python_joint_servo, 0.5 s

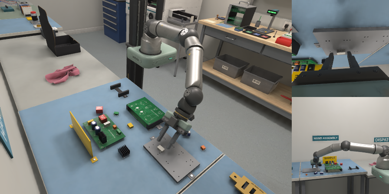R joints 7 77 -47 53 13 40 63, 674 -446 893, 5 -64 -77, 100 8 1, 41. Torso joints 580. Base. Camera 989 -850 1485, -60 54 -59, 62 78 7
arm.servo_j([0.130, 1.352, -0.820, 0.926, 0.230, 0.693, 1.093])
arm.gripper.move(0.041)
torso.move(0.580)
base.move(0.000, 0.000, 0.000)

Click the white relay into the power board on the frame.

arm.servo_j([0.159, 1.381, -0.808, 0.885, 0.235, 0.685, 1.089])
